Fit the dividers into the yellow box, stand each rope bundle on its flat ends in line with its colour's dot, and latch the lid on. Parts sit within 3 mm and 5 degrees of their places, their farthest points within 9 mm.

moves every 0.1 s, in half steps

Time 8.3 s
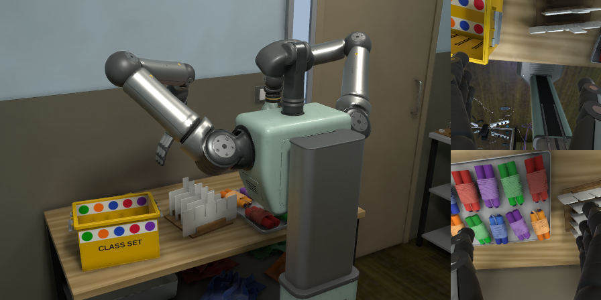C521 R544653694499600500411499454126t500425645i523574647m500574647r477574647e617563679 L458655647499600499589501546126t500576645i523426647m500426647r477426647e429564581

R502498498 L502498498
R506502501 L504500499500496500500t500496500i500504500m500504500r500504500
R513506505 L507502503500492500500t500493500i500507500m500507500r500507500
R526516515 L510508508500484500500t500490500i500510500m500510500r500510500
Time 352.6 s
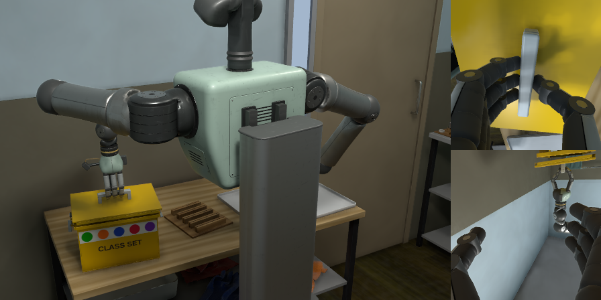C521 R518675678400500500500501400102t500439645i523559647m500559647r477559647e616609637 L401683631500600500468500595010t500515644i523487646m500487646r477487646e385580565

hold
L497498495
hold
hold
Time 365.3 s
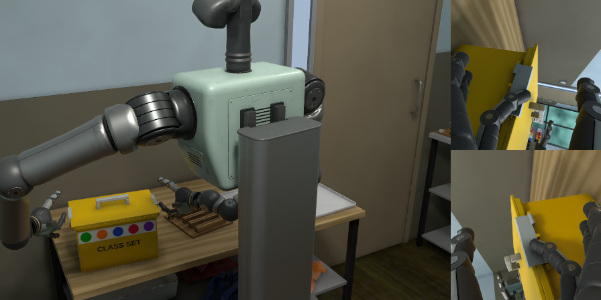C521 R445695646429527565521596483126t500424645i523574647m500574647r477510645e567660618 L356694612515528595507404527126t500575645i523426647m500426647r477501645e377613507

R552494466499494504500r500500501 L485498452503504493500
R559494446498496502500r500496501 L487496433
R560494437500498502500r500495500 L494496421
R553496443 L501494422502500500500
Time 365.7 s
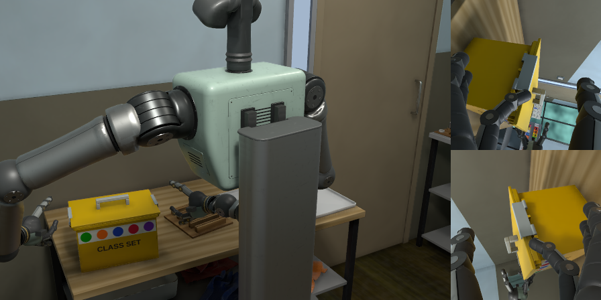C521 R458694634426526562520597483126t500425645i523574647m500574647r477510647e578659615 L354694597518526595504403526126t500575645i523426647m500426647r477501645e378613500

R541496454 L501494430
R526496471 L503496448
R514500489e502500500 L503498469
R506500499 L503498487
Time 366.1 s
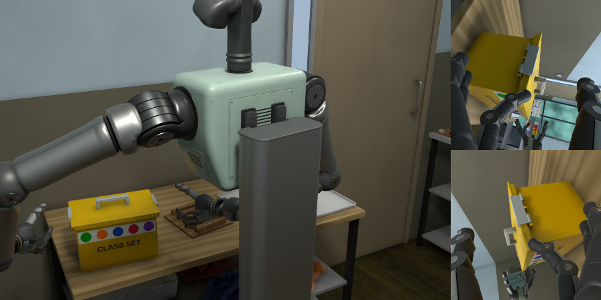C521 R462694628426526562519597483126t500424645i523574647m500574647r477508647e582659612 L354694587518525595504403525126t500575645i523426647m500426647r477501645e379612494

hold
hold
hold
hold
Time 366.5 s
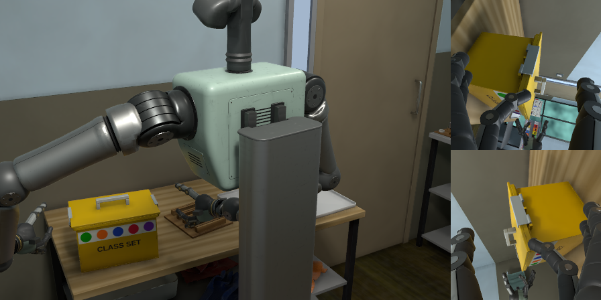C521 R462694628426526562519597483126t500424645i523574647m500574647r477508647e581659612 L354694587518525595504403525126t500575645i523426647m500426647r477501645e379612494

hold
R502498500
hold
hold
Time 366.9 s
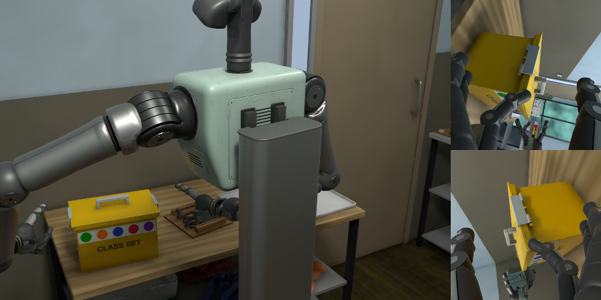C521 R462694628426526562519597483126t500424645i523574647m500574647r477508647e581659612 L354694587518525595504403525126t500575645i523426647m500426647r477501645e379612494

hold
hold
hold
hold
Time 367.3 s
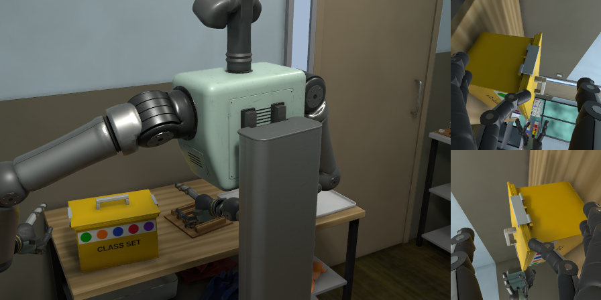C521 R462694628426526562519597483126t500424645i523574647m500574647r477508647e581659612 L354694587518525595504403525126t500575645i523426647m500426647r477501645e379612494

done
